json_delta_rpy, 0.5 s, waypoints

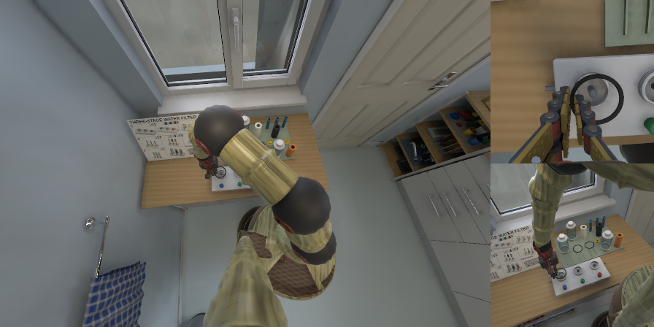R 300 457 103, 0 -1 -100, 28 -96 1, 5. Camera 30 211 1059, 35 7 -93, 20 -98 0

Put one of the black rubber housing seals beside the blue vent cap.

{"arm": {"position": {"x": 0.1, "y": -1.4, "z": -14.6}, "rotation": {"roll": 0.5, "pitch": -0.2, "yaw": 0.0}, "grip": 0.00}}
